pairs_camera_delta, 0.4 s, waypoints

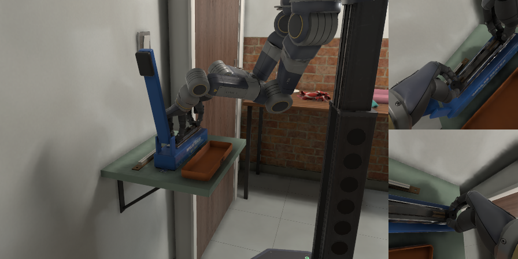R 4 -30 1328, 1 95 31, -72 -21 67, 18, tips 16 31 124, 23 62 125, 5 65 125, -10 40 65, -21 39 59. L -67 27 1157, 1 95 32, 78 19 -60, 17, tips 15 -31 124, 24 -64 125, 5 -64 124, -10 -40 64, -21 -39 58. Base. Camera 477, -1 -95 -31

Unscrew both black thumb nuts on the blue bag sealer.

R: position x=+1 y=+0 z=+1 rotation rx=-0.5 ry=-39.1 rz=-12.6 grip=-16 thumb thumb_x=+5 thumb_y=+43 thumb_z=-25 index index_x=-3 index_y=-24 index_z=-11 middle middle_x=+0 middle_y=-23 middle_z=-11 ring ring_x=+0 ring_y=+0 ring_z=-4 little little_x=+1 little_y=+0 little_z=-4 | L: position x=-1 y=-1 z=+0 rotation rx=-0.5 ry=-27.1 rz=-9.1 grip=-16 thumb thumb_x=+9 thumb_y=-51 thumb_z=-35 index index_x=-5 index_y=+32 index_z=-16 middle middle_x=+0 middle_y=+28 middle_z=-16 ring ring_x=+0 ring_y=+0 ring_z=-4 little little_x=+1 little_y=-1 little_z=-4 | base forward=+0 left=+0 turn_left=+0.0
